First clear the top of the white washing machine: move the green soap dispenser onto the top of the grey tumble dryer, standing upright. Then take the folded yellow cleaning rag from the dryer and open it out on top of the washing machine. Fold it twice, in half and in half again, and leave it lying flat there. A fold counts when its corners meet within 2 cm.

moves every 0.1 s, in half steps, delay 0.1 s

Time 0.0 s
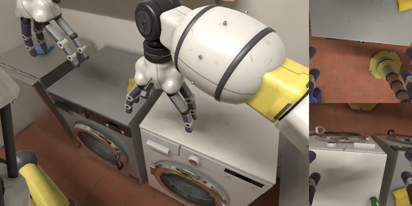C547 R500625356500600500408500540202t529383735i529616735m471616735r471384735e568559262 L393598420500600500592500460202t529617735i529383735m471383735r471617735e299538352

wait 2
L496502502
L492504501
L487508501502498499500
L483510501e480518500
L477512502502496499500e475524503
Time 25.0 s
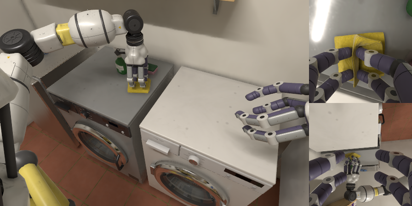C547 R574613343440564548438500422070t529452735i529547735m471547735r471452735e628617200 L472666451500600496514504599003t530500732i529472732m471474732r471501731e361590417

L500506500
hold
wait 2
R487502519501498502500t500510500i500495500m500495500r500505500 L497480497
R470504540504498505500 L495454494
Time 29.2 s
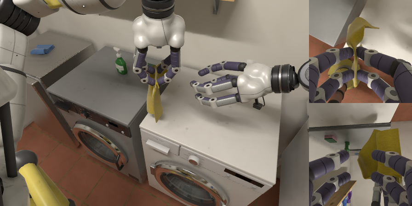C547 R542616382426547549445500417050t529462735i529538735m471538735r471462734e615627235 L500602381501599514600500499002t531500732i529472732m471475732r471501731e388546395

hold
hold
hold
hold
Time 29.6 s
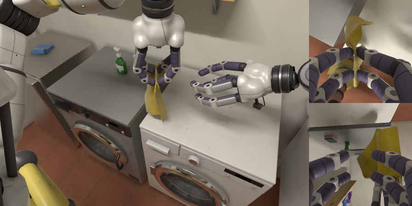C547 R542616382426547549445500417050t529462735i529538735m471538735r471462734e615627235 L500601381501599514600500499002t531500732i529472732m471475732r471501731e388546395

hold
hold
hold
hold
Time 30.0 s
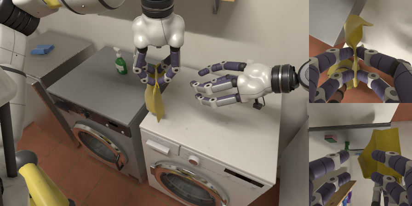C547 R542616382426547549445500417050t529462735i529538735m471538735r471462734e615627235 L500601381501599514600500499002t531500732i529472732m471475732r471501731e388546395

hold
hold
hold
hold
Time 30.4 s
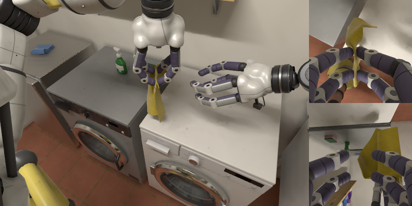C547 R542616382426547549445500417050t529462735i529538735m471538735r471462734e615627235 L500601381501599514600500499002t531500732i529472732m471475732r471501731e388546395

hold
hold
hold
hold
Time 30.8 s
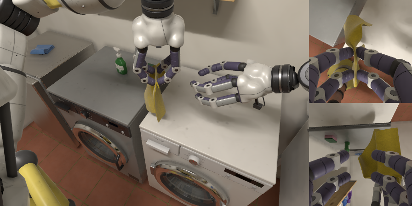C547 R542616382426547549445500417050t529462735i529538735m471538735r471462734e615627235 L500601381501599514600500499002t531500732i529472732m471475732r471501731e388546395

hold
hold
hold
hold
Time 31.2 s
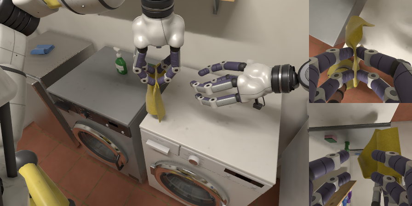C547 R542616382426547549445500417050t529462735i529538735m471538735r471462734e615627235 L500601381501599514600500499002t531500732i529472732m471475732r471501731e388546395

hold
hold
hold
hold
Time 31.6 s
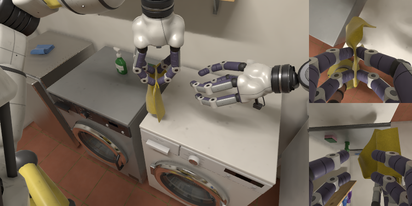C547 R542616382426547549445500417050t529462735i529538735m471538735r471462734e615627235 L500601381501599514600500499002t531500732i529472732m471475732r471501731e388546395

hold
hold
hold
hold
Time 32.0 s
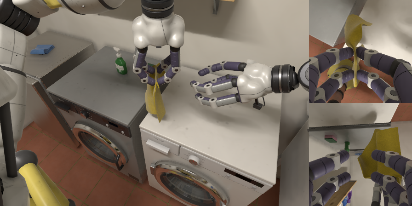C547 R542616382426547549445500417050t529462735i529538735m471538735r471462734e615627235 L500601381501599514600500499002t531500732i529472732m471475732r471501731e388546395

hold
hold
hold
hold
